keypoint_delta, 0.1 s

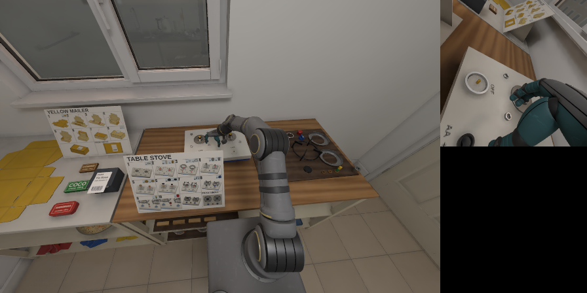R -42 636 581, -2 100 1, -90 -2 43, 65, tips 13 1 104, 20 78 106, 6 78 106. Base. Head -6 49. Camera 754, 0 75 66, 100 0 0

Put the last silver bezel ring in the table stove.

R547499527496501483506501517t500500500i500500500m500500500 B500500500
